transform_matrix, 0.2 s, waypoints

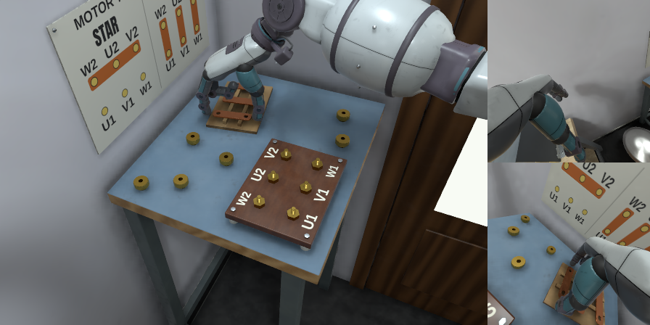R 854 -487 32, 0 0 -100, 97 23 1, 59, tips 22 4 153, 21 112 155, 8 54 93. L 825 151 329, 0 0 -100, -100 0 0, 119, tips 21 13 152, 30 -130 154, 6 -130 154. Base. Camera 518 105 570, 33 -62 -71, -90 -43 -4
right matrix: -0.234 0.972 0.005 0.854 0.972 0.234 0.003 -0.487 0.002 0.006 -1.000 0.032; gripper: 0.059; thumb: 0.022 0.004 0.153; index: 0.021 0.112 0.155; middle: 0.008 0.054 0.093
left matrix: 0.000 -1.000 0.000 0.825 -1.000 0.000 0.000 0.151 0.000 0.000 -1.000 0.329; gripper: 0.119; thumb: 0.021 0.013 0.152; index: 0.030 -0.130 0.154; middle: 0.006 -0.130 0.154
base: 0.000 0.000 0.000

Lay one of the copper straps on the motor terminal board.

right matrix: -0.240 0.971 0.005 0.853 0.971 0.240 -0.001 -0.486 -0.002 0.005 -1.000 0.028; gripper: 0.045; thumb: 0.022 0.014 0.153; index: 0.021 0.102 0.155; middle: 0.008 0.055 0.093
